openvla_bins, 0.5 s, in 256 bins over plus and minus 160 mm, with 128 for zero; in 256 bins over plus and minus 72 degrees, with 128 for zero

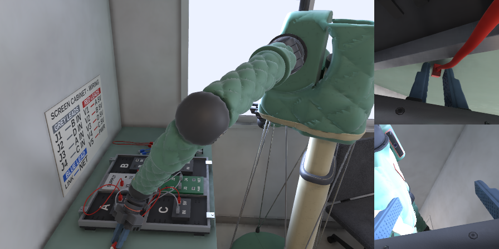R 394 -154 1521, -39 -66 -64, -79 -13 61, 110. L -250 420 962, -40 91 -6, 74 29 -61, 21. Base. Camera 1664, 1 -91 -41

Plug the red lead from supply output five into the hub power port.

128 128 128 128 128 128 255 128 128 128 128 128 128 0 128 128 128
